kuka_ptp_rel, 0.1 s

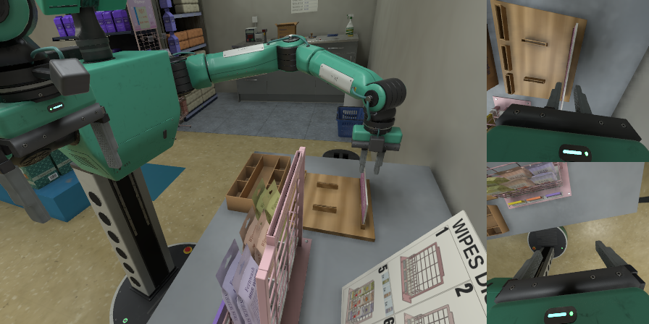R joints 127 67 -95 125 -61 105 -128, 402 -305 381, 0 1 -100, 17 -99 -1, 109. L joints 97 33 -107 72 -80 80 -44, 721 252 147, -1 0 -100, 99 17 -1, 26. Torso joints 640. Base. Camera 748 -436 562, -46 72 -51, 87 49 -9

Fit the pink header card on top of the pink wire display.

R: PTP_REL {A1 0.05, A2 0.02, A3 0.03, A4 -0.06, A5 0.05, A6 0.07, A7 -0.05}
L: PTP_REL {A1 -0.49, A2 -0.42, A3 -1.31, A4 -0.23, A5 0.23, A6 -1.59, A7 0.03}
